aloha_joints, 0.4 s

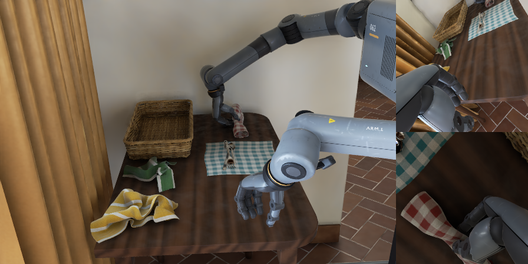R joints 53 66 -77 70 93 -79 9, 477 -451 29, -80 -7 -59, 59 5 -81, 0, tips 17 36 123, 24 52 125, 6 51 125, -13 50 121. L joints 7 74 -14 110 96 -59 -42, 503 332 123, 0 0 -100, -50 87 0, 28, tips 17 -24 123, 25 -69 125, 6 -68 124, -15 -69 121. Torso joints 660. Base. Camera 647 1064 648, -1 -92 -40, -100 3 -4
[0.118, 1.286, -0.245, 1.915, 1.680, -1.034, -0.736, 0.29, 0.017, -0.024, 0.123, 0.025, -0.069, 0.125, 0.006, -0.068, 0.124, -0.015, -0.069, 0.121, 0.924, 1.150, -1.350, 1.226, 1.621, -1.371, 0.149, 0.00, 0.017, 0.036, 0.123, 0.024, 0.052, 0.125, 0.006, 0.051, 0.125, -0.013, 0.050, 0.121, 0.660, 0.000, 0.000, 0.000]

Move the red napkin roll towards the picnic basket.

[0.120, 1.286, -0.247, 1.914, 1.678, -1.035, -0.735, 0.29, 0.016, -0.024, 0.123, 0.025, -0.069, 0.125, 0.006, -0.068, 0.124, -0.015, -0.069, 0.121, 0.919, 1.178, -1.340, 1.264, 1.612, -1.343, 0.153, 0.33, 0.017, 0.022, 0.124, 0.026, 0.071, 0.125, 0.006, 0.071, 0.124, -0.015, 0.070, 0.121, 0.659, 0.000, 0.000, 0.000]
